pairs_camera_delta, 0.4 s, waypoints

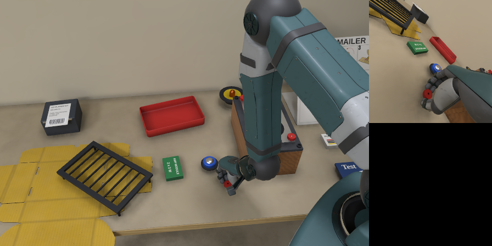R 133 186 993, 3 72 69, -45 -61 65, 24, tips 14 27 123, 24 65 124, 6 67 124. Base. Camera 839, -3 -72 -69

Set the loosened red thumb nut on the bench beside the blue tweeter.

position x=+0 y=-21 z=-20 rotation rx=+0.2 ry=+0.4 rz=+0.0 grip=+7 thumb thumb_x=+0 thumb_y=-4 thumb_z=+1 index index_x=+0 index_y=+4 index_z=+1 middle middle_x=+0 middle_y=+2 middle_z=+1 | base forward=+0 left=+0 turn_left=+0.0
